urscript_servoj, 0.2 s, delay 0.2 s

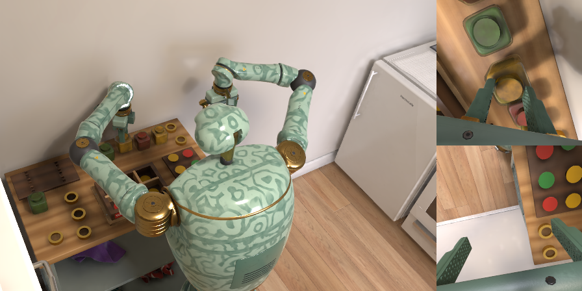R joints 127 48 -94 115 -108 118 -152, 432 -200 1065, 0 0 -100, 0 100 0, 110. L joints 103 22 -88 73 129 -114 -37, 591 120 957, 0 -1 -100, 80 -59 0, 39. Torso joints 258. Base. Camera -627 591 2238, 56 -43 -71, -52 -85 10
servoj([2.2082, 0.8352, -1.6487, 2.0103, -1.8870, 2.0627, -2.6544]) # right
rq_move(0) # right
servoj([1.8036, 0.3754, -1.5391, 1.2792, 2.2468, -1.9818, -0.6492]) # left
rq_move(165) # left
set_torso([0.258])
set_base([0.000, 0.000, 0.0000])

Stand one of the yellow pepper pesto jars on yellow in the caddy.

servoj([2.2080, 0.8357, -1.6484, 2.0116, -1.8870, 2.0624, -2.6534]) # right
servoj([1.9618, 0.4612, -1.5633, 1.5207, 2.4360, -2.0533, -0.4468]) # left
rq_move(188) # left
